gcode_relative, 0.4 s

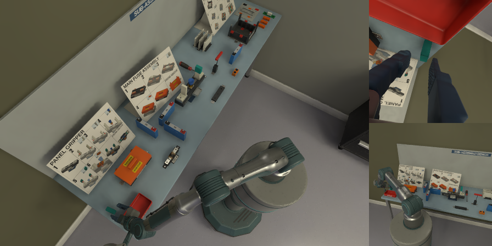R 384 734 75, 67 33 -67, -43 90 1, 42. Base. Camera 97 616 1334, 32 -35 -88, -67 -74 6

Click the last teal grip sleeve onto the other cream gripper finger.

G91 G1 X29.1 Y13.1 Z-31.5 A0.0 B0.0 C0.5 S41.8
